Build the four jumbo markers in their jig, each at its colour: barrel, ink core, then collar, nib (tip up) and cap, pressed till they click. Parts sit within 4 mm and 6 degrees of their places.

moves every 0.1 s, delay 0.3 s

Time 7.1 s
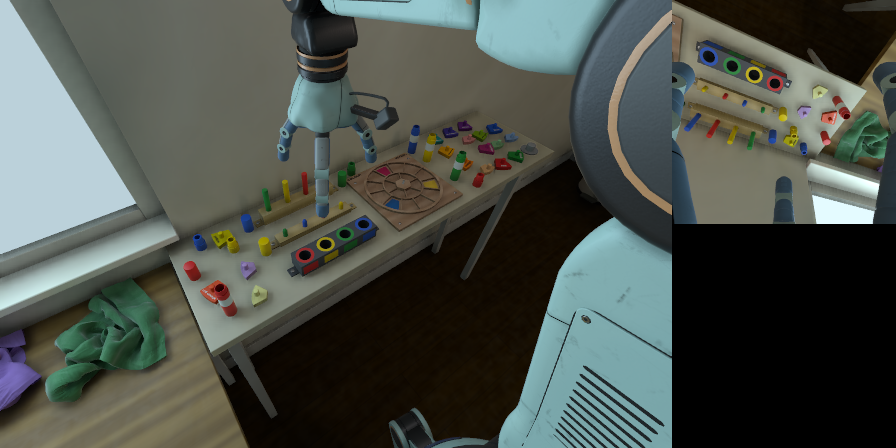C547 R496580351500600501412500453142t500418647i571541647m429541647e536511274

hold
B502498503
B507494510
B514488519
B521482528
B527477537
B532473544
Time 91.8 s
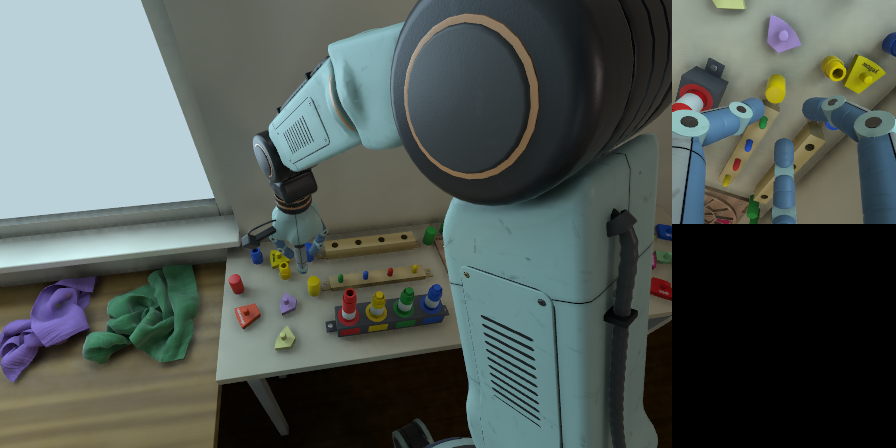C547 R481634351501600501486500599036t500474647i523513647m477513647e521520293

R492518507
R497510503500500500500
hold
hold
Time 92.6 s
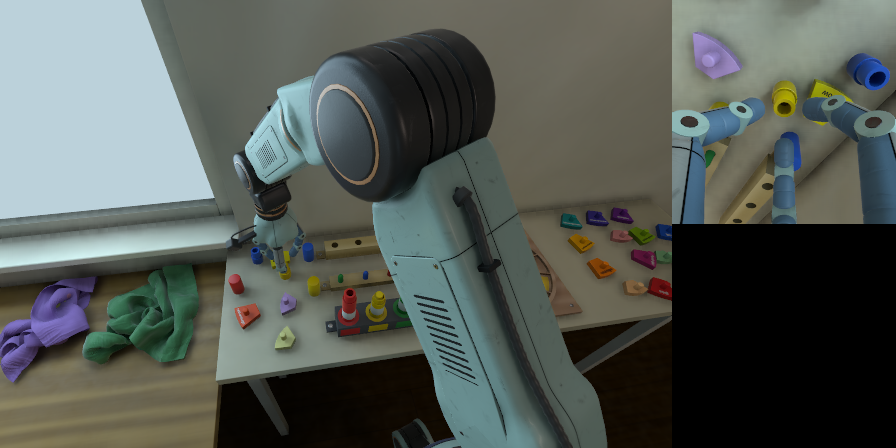C547 R470648360500600500485500599036t500474647i523513647m477513647e511532306

R500514500
R500513500
R500510500t500505500i495498500m504497500
R500507500
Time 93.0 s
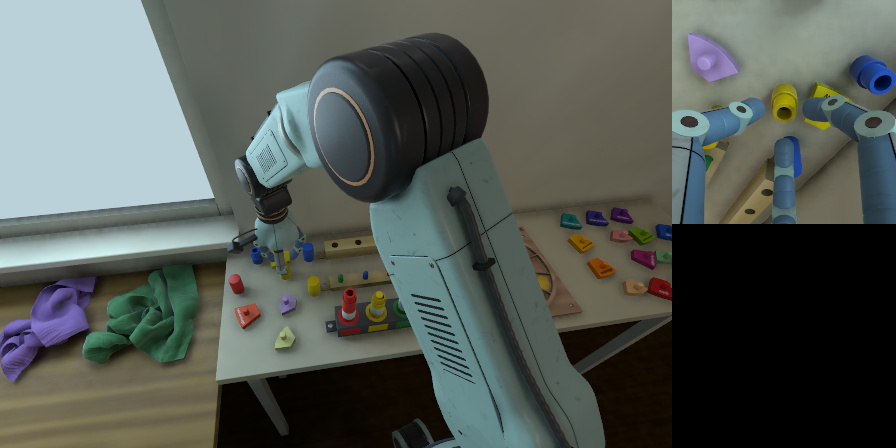C547 R470651360500600500485500599036t500474647i523513647m477513647e510533307

R500504500t500505500i495497500m505497500
R500502500t500505500i495497500m505498500
Rt500505500i495497500m505498500
Rt500505500i495497500m505497500
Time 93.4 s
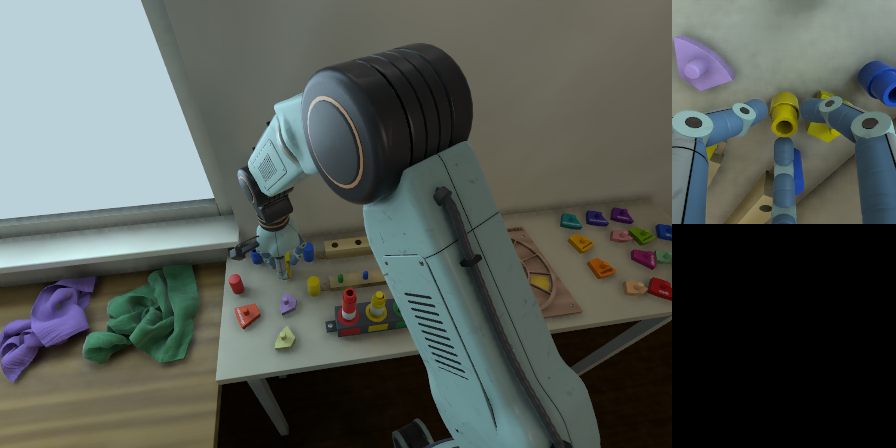C547 R470656360500600500485500599030t500477647i520512647m480511647e509536309

Rt500505500i495497500m505497500
Rt500504498i495497497m505497497
Rt500510495i487492492m513493492
R500499500t500516491i480488486m520489487
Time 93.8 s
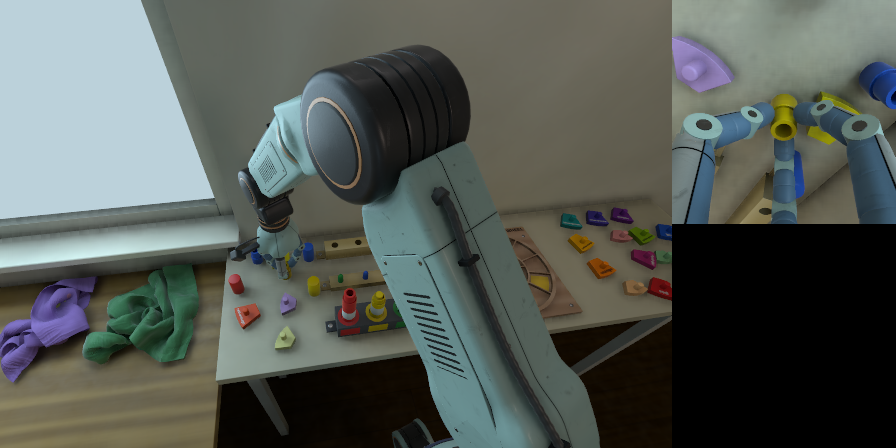C547 R470657360500600500485500599019t500483647i515509647m485509647e509536309

R501490500t500517491i479488486m521488487
R504479498
R513469492
R522464487
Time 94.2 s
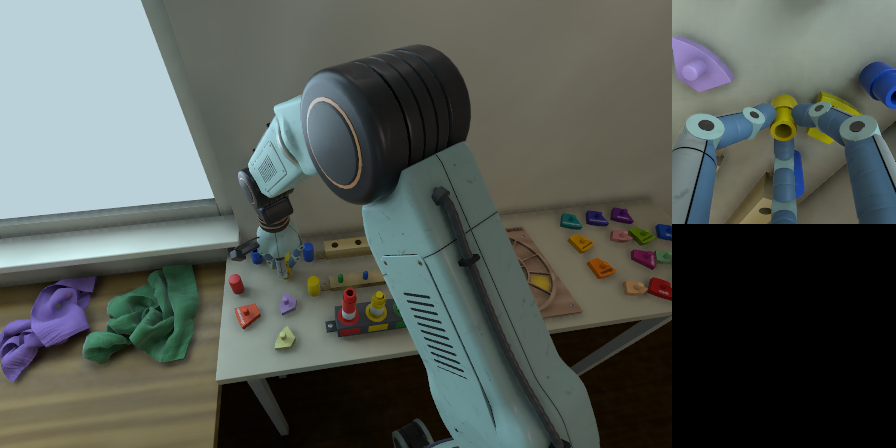C547 R470657360500600500485500599016t500484647i513508647m486508646e509536309

R530463483
R534467481
R537470479
R539472478
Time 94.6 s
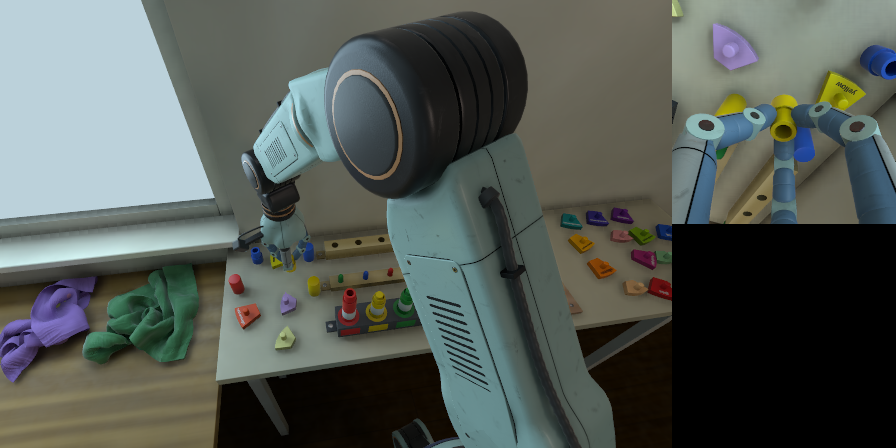C547 R474646358500600500485500599015t500484646i513508646m486508646e515527301

R540475477
R541478476
R542483476
R543488475
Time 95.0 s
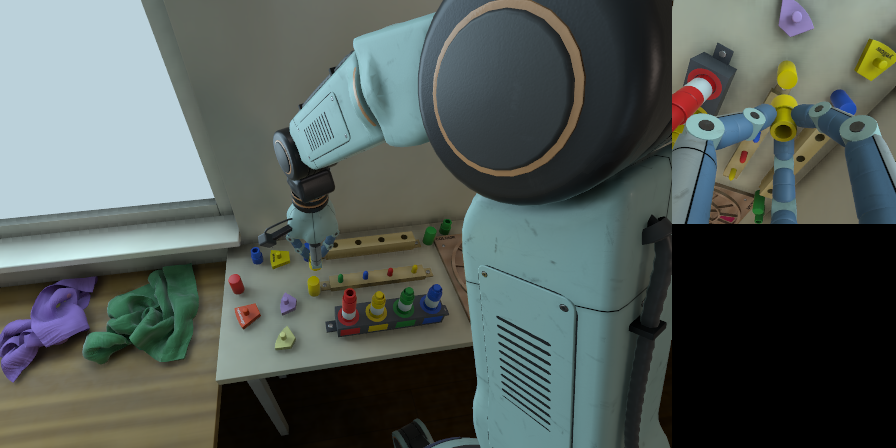C547 R491630348500600501485499599015t500484646i513508646m486508646e528516287

R540498477
R535507480
R522514488
R509516495
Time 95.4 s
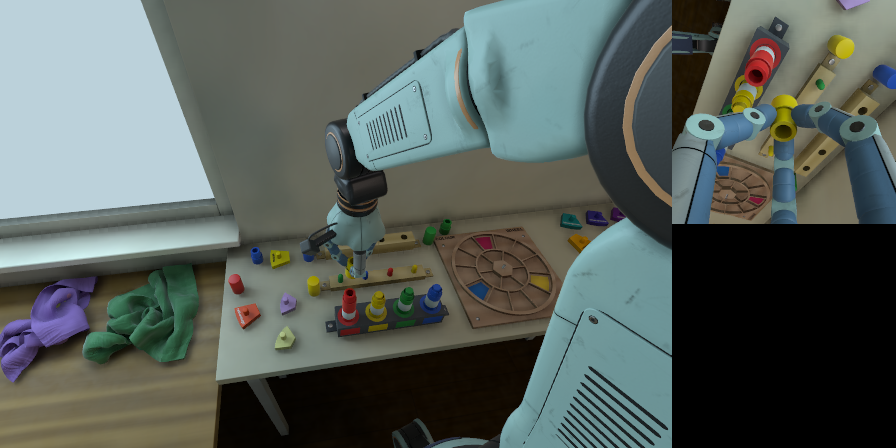C547 R510622337500600501485499599015t500484646i513508646m486508646e538510271

R502511499
hold
hold
Ri481487487m521489487
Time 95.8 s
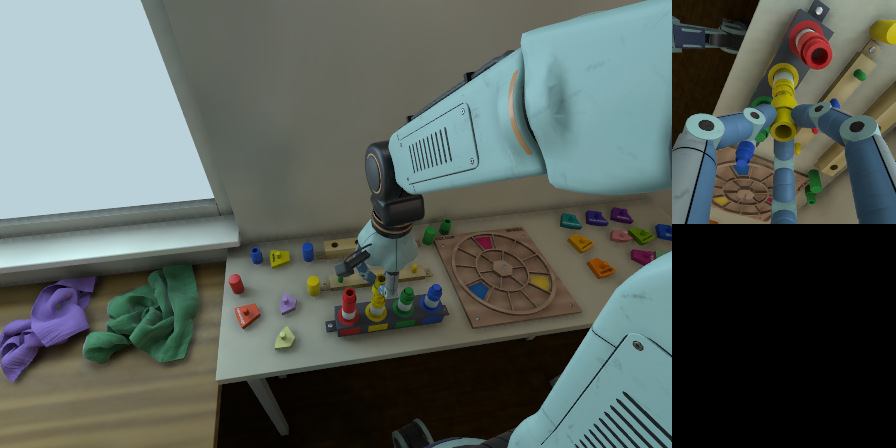C547 R520627331500600500485500599015t500484646i513508646m486508646e540509267

hold
R500502501500500499500
R500505501499500498500
R500506501
